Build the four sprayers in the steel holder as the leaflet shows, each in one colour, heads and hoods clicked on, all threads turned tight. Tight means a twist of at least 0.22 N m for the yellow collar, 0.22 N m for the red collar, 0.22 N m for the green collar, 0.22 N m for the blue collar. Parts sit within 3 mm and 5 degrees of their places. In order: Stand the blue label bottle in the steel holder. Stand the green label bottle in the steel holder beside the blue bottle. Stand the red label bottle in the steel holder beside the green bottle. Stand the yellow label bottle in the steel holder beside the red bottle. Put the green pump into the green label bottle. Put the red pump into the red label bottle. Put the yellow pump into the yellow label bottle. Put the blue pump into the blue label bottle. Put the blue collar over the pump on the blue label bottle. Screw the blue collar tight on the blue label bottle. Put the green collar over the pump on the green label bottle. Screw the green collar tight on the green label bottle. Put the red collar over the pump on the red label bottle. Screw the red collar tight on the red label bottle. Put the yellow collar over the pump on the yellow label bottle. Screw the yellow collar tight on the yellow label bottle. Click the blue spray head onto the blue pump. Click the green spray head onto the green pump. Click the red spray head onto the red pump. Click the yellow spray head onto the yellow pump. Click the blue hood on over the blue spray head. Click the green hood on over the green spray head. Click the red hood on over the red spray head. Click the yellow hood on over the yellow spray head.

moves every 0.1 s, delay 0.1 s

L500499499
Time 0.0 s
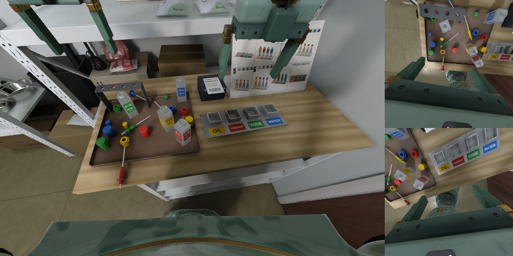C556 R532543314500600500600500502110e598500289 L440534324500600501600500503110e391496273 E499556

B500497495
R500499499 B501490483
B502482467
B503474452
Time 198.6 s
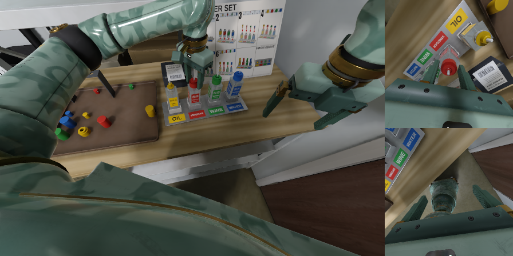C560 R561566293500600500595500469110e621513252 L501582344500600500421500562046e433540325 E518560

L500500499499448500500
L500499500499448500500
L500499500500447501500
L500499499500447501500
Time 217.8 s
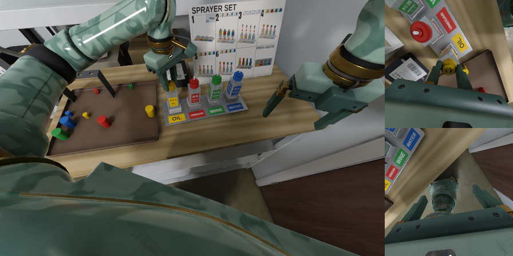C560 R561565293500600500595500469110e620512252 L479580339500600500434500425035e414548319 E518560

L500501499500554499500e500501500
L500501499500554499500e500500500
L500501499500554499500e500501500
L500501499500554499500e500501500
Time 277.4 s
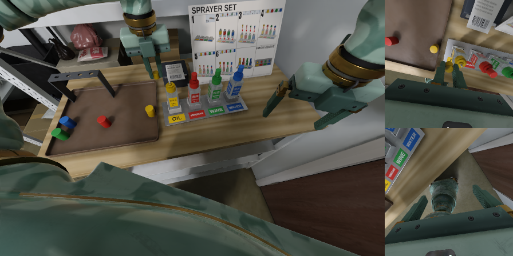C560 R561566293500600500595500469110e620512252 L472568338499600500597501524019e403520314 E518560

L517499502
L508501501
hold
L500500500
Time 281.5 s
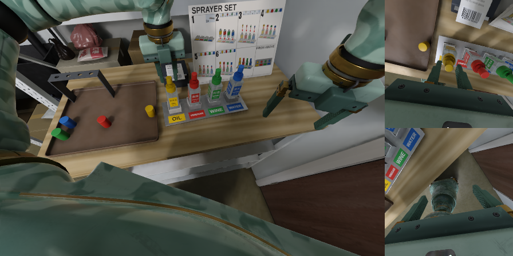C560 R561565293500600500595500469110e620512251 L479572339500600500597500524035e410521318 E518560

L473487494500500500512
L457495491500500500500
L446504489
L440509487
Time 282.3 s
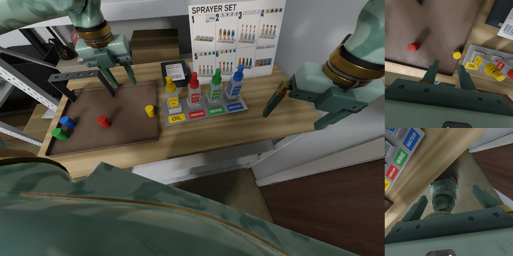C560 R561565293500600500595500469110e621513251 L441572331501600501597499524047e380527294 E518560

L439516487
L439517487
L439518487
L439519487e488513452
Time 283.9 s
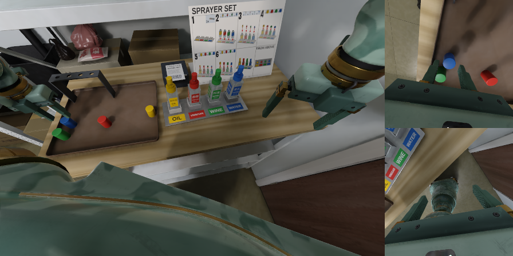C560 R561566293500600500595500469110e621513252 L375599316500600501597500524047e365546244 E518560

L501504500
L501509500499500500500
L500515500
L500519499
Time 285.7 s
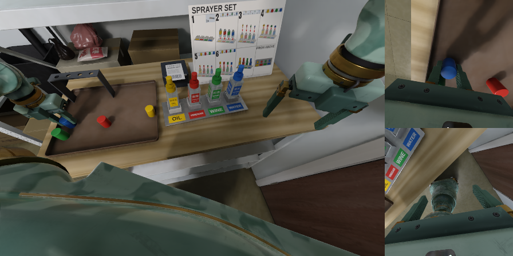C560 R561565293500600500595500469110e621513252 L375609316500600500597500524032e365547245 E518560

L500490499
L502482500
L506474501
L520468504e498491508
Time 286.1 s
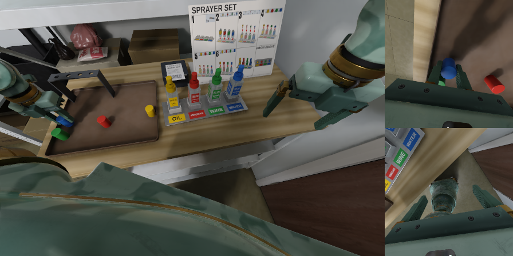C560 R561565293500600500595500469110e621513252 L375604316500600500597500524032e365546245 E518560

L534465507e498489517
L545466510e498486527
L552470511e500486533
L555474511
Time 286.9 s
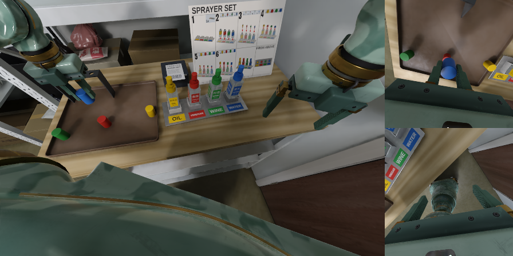C560 R561566293500600500595500469110e621513252 L413579325499600501597501524032e367534270 E518560

L559483512
L559484512
L559484513500500499500e535480546
L559484513e541479543
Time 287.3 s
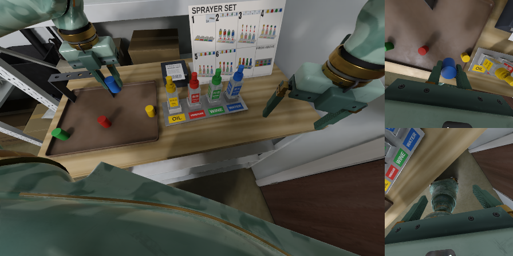C560 R561566293500600500595500469110e621513252 L438571331499600500597501524032e379528293 E518560

L559485512
L560487512
L560488513
L560489513
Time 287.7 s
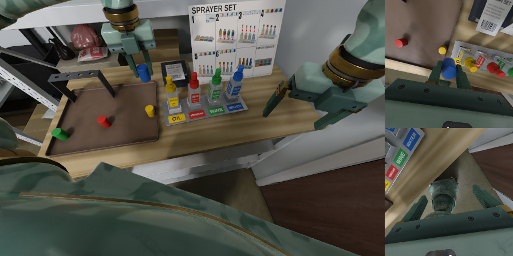C560 R561566293500600500595500469110e621513252 L465565337499600500597501524032e398520311 E518560

L560489513
L560490513
L561492514
L561494514
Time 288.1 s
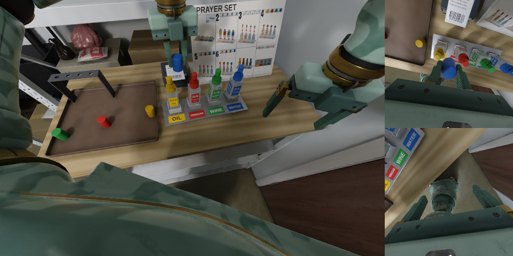C560 R561566293500600500595500469110e620513252 L491560343499600500597501524032e423514321 E518560

L561495513e561501503
L561496513
L560499514
L556503513
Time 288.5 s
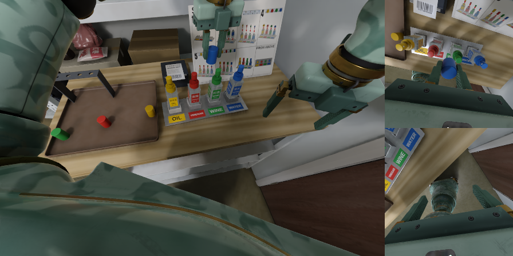C560 R561565293500600500595500469110e620513252 L518558349499600499597501524032e452513322 E518560

L550506512
L539510509
L527513506502500499500
L515511504
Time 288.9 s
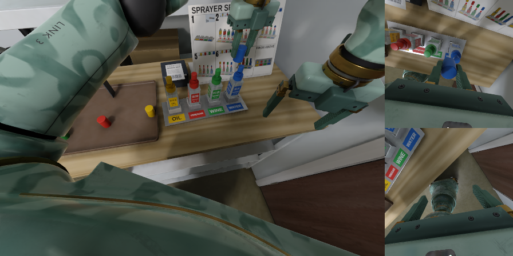C560 R561565293500600500595500469110e620513252 L539561354499600499597501524032e480517314 E518560

L507509503
L502505502
L501502500
hold
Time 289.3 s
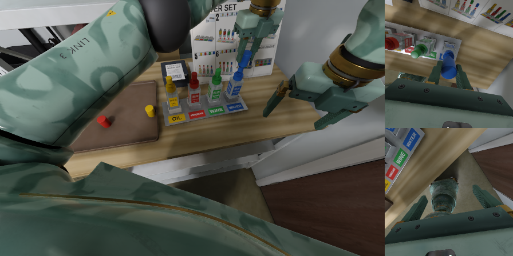C560 R561565293500600500595500469110e620513252 L543565355500600500597500524032e488521309 E518560

hold
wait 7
L499503500
L498508500
L498514500
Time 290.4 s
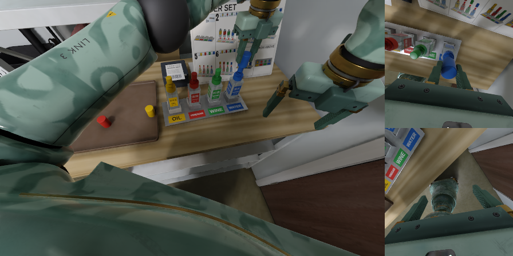C560 R561565293500600500595500469110e620513252 L543566355500600501597500524032e487521310 E518560

L499518500
L500516499
L500511499
L500509499
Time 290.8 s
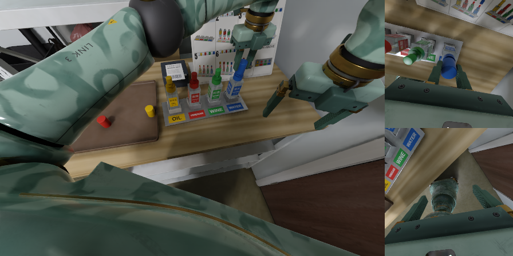C560 R561565293500600500595500469110e620513251 L543573355500600501597500524032e485524312 E518560

L499509499
L499507500
L500510500499500500500
hold
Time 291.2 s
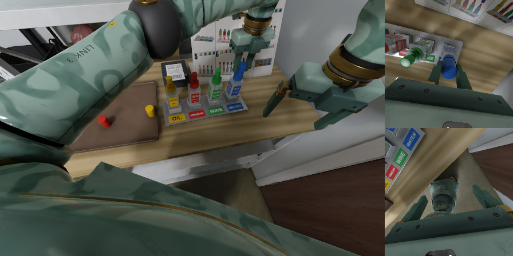C560 R561565293500600500595500469110e621513252 L543575356501600501597499524032e484526313 E518560

L500508500
L499503500
L499498500
L500496500
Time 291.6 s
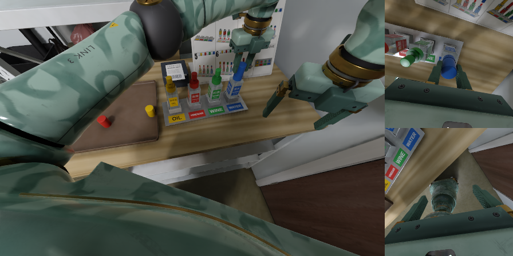C560 R561565293500600500595500469110e620513252 L543575355500600501597500524032e484526313 E518560

L500495499
L500495499
hold
hold
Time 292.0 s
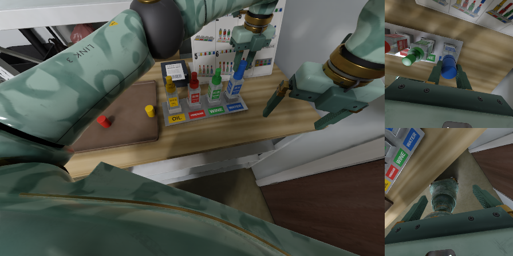C560 R561565293500600500595500469110e620513252 L543574355500600500597500524032e485525312 E518560

hold
hold
L500501499
L500504499500500500515
hold
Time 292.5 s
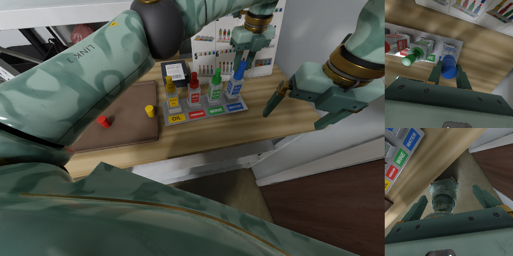C560 R561565293500600500595500469110e620513252 L543574355500600500597500524032e485525312 E518560

hold
hold
L499498500
L499493500
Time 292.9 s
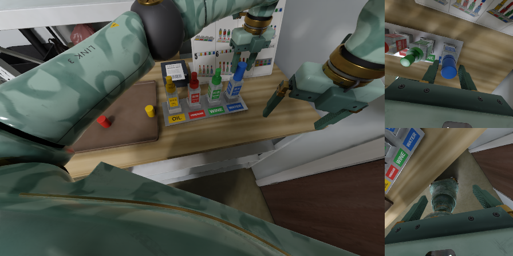C560 R561565293500600500595500469110e620513252 L543575355500600500597500524047e485526312 E518560

L499485499
L497472498
L493464497500499500500
L482473495500498500500
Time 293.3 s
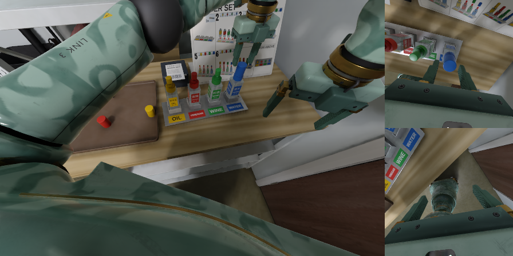C560 R561565293500600500595500469110e620513252 L542566355500600500597500524047e485522312 E518560

L471486492500498500500
L463493489500497500500e448488522
L454497485499496501500e440489517
L444500482499495501500e432491513
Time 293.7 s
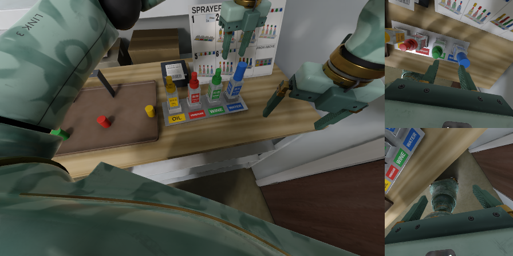C560 R561565292500600500595500469110e621513251 L529560351501600501596499528047e467516319 E518560

L440503481499495500500
L439505481498495500500
L440506481498495501500
L440507481498495501500
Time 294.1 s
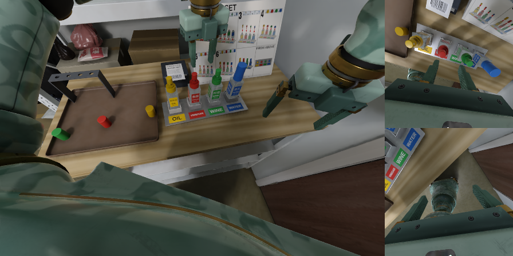C560 R561566293500600500595500469110e621513252 L503561343501600501594498535047e437514323 E518560

L441508481499495501500
L441508481499494501500
L440509482499494501500
L440510482499495501500e446515473
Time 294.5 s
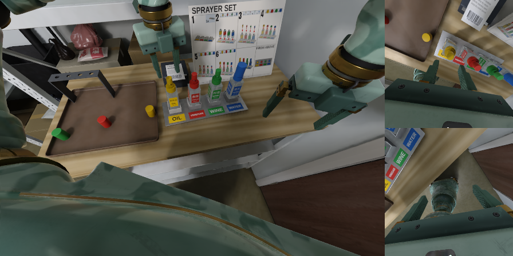C560 R561566293500600500595500469110e621513252 L477565335501600501590498543047e411515316 E518560

L441511482499495501500
L442511482499495501500
L442511481499495501500
L441512481499495501500
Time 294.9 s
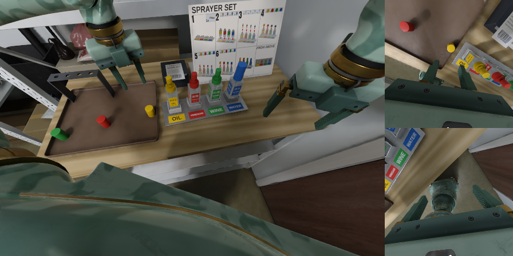C560 R561565292500600500595500469110e621512251 L451569327501600501587498550047e387522301 E518560

L441513482499495501500
L442514483499495501500
L442515482499495501500
L442515482500495501500
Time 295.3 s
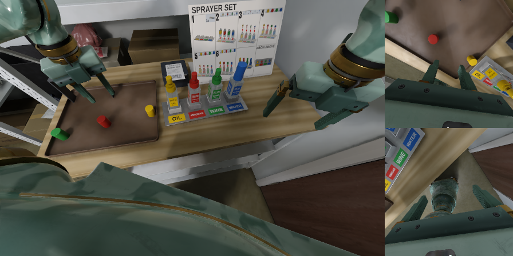C560 R561565292500600500595500469110e621513251 L426575319501600501583499556047e370532278 E518560

L442516482500494501500
L443518483499494501500e494522445
L443519483499495501500e500524452
L444521483500495501500e504524455
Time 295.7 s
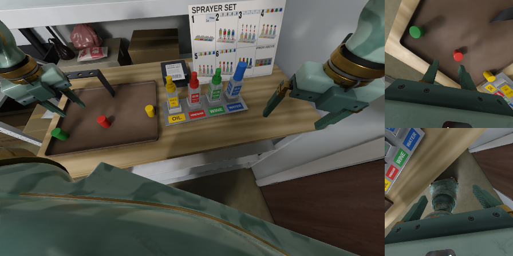C560 R561565292500600500595500469110e621513252 L401582311501600501578499563047e364542253 E518560

L446524484500495501500e507524462
L451525485500495501500e509524469
L465523489
L478519493500498502500
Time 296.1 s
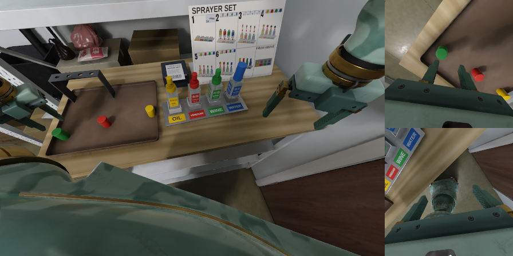C560 R561566293500600500595500469110e621513252 L379593304501600500573499569047e367553235 E518560

L488514496
L495509498500499501500
L498505499
hold
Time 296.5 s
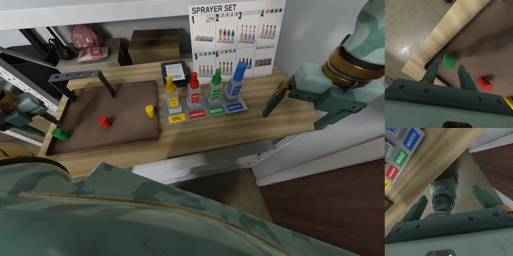C560 R561566293500600500595500469110e621513252 L375599303500600500572500570047e369558232 E518560

hold
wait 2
L500507500e502507499
L500515500e505514501
L500518500500500499500
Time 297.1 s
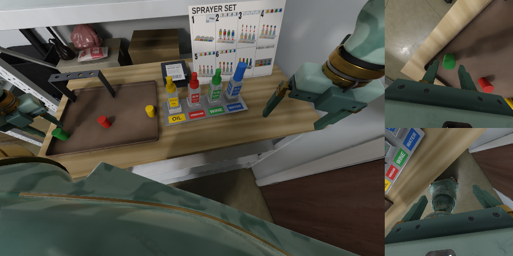C560 R561565293500600500595500469110e621513252 L374600303500600500572500570047e370559232 E518560

L500519500
L500514499
L500507500
L500503500
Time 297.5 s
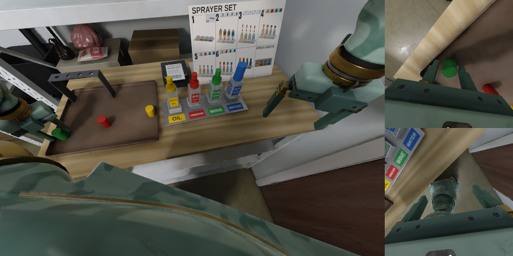C560 R561565293500600500595500469110e621513252 L375608303501600500572500570047e372564231 E518560

hold
hold
L500499499500500500460
L500499499500500500460
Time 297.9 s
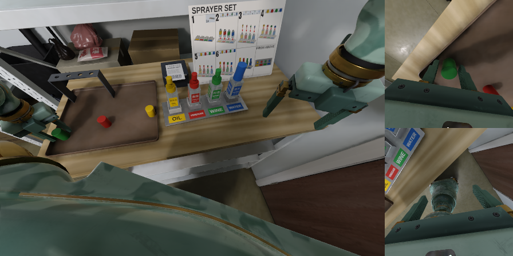C560 R561565293500600500595500469110e621513252 L375609303501600500572500570047e372564231 E518560

L500500500500500500460
L500500500500500500490
L500499500500500500490
L500499500500500500490
hold
L500500499
Le502505500
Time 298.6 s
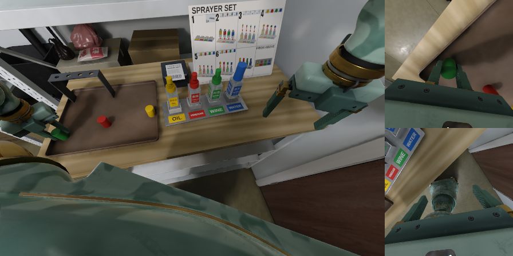C560 R561565293500600500595500469110e621513252 L375609303501600500572500570033e372564231 E518560

hold
hold
hold
L500495500
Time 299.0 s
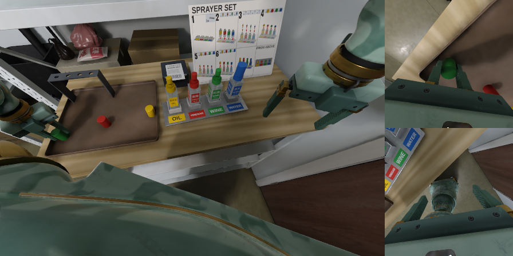C560 R561565293500600500595500469110e621513252 L375609302501600500572500570033e372565231 E518560

L500489500
L502480500
L506472501500501500500e492481504
L518463505500504500500e489473511
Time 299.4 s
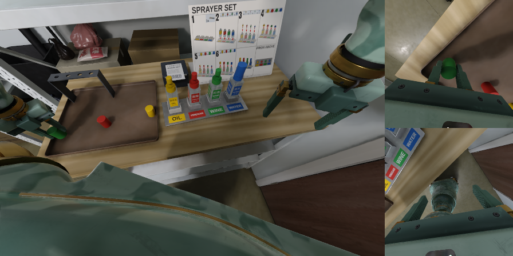C560 R561565293500600500595500469110e621513252 L375604303500600500572499570033e371561231 E518560

L531457509499505500500e487468521
L543460513499506500500e488468530
L551467516499506499500e491470539
L555472516499506499500e495473546
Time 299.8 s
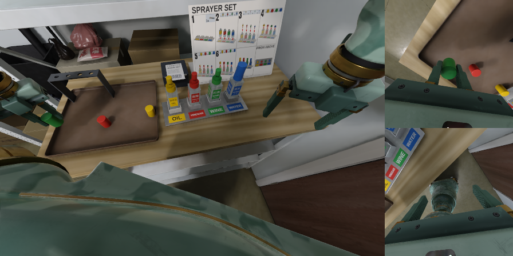C560 R561565292500600500595500469110e621512252 L387586307499600501576500565033e366548240 E518560

L557476517500506499500e500476552
L559479517500506499500e506478557
L559481518500506499500
L559483518500506499500
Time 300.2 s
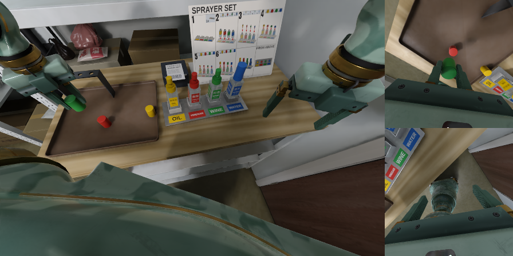C560 R561565293500600500595500469110e621513252 L412576315500600500582500557032e366537263 E518560

L560485518500506499500
L561486518500506499500
L561488518500506499500
L561489519501506499500
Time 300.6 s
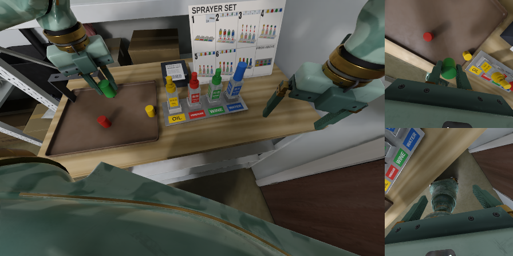C560 R561565293500600500595500469110e621513252 L438569323500600499587501550032e377528290 E518560

L561489519501505499500
L562490519501505499500
L562492519501506499500
L562493519501506499500
